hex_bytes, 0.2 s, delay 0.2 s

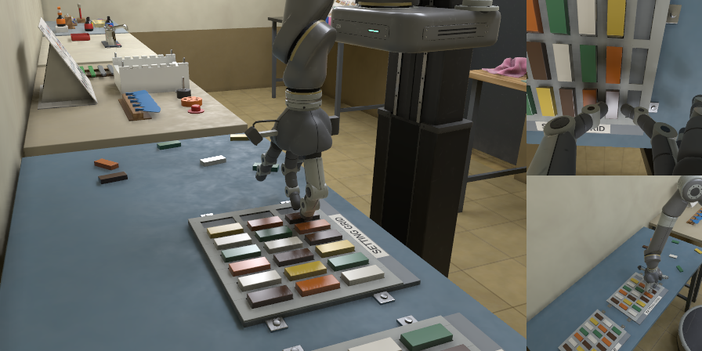R 67 378 826, 1 100 0, -36 0 93, 21, tips 0 -23 176, 30 124 157, 0 21 178, -30 122 159. Base. Camera 419, 0 37 93, 100 0 0

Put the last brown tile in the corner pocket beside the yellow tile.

8098097A07FF8007E3DC48008008008008147ED800800800800800800800800800
